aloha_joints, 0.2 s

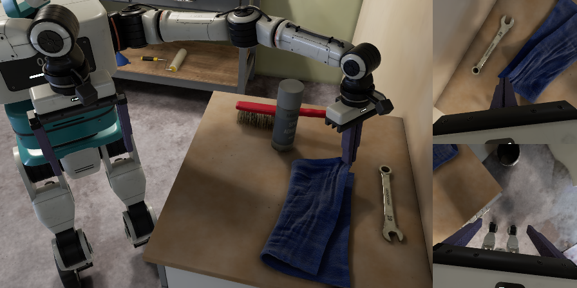R joints 121 5 -93 73 -61 98 -111, 440 19 1104, 0 0 -100, 0 -100 0, 128. L joints 103 48 -106 34 97 -86 -13, 580 581 966, 12 8 -99, 5 -100 -8, 3. Torso joints 327. Camera 1012 -12 1620, -65 34 -68, 46 89 0
[1.806, 0.843, -1.857, 0.585, 1.700, -1.500, -0.226, 0.02, 2.105, 0.095, -1.627, 1.276, -1.058, 1.718, -1.938, 1.00, 0.327]

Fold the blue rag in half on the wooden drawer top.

[1.797, 0.899, -1.855, 0.656, 1.674, -1.431, -0.198, 0.00, 2.105, 0.095, -1.627, 1.275, -1.058, 1.719, -1.938, 1.00, 0.327]
